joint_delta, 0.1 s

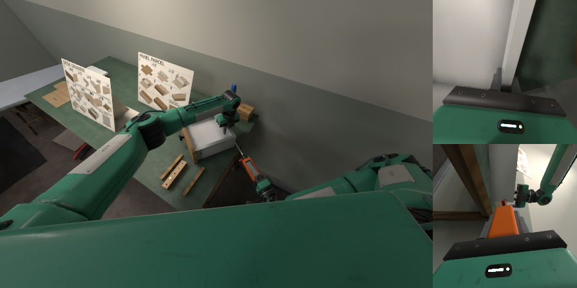R joints 45 54 -122 121 -75 -81 21, 402 -190 55, 94 33 -1, -5 18 98, 42. L joints 69 -6 -86 53 69 -85 79, 635 -116 41, -3 3 -100, 32 -95 -4, 15. Torso joints 671. Base. Head -6 55. Camera 126 -10 670, 56 -5 -83, -10 -100 0

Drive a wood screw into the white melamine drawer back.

R507498506499510508503490 L499501499510500501502485 B500500500
